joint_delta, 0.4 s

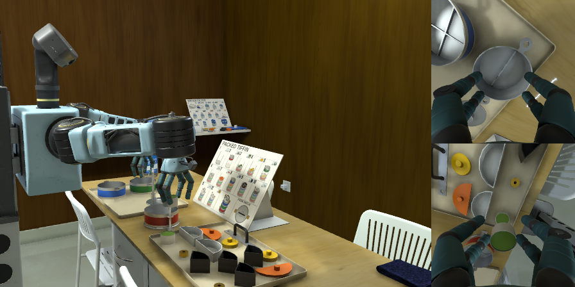R joints 102 58 -99 127 -85 87 53, 377 -184 165, 0 0 -100, -96 -27 0, 56, tips 19 -36 131, 19 36 131, -19 29 132, -19 -29 132. L joints 96 58 -111 64 -80 78 37, 537 463 93, 0 0 -100, 84 55 0, 66, tips 18 41 131, 19 -40 131, -19 -41 131, -19 41 131. Torso joints 630. Base. Camera -167 -1255 524, 54 83 -16, 84 -54 1

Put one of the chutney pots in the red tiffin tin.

R520273581359575547222501t500500500i500500500m500491499r500509498 L500501500501500500500501t500500500i500500500m500500500r500500500 B500500500
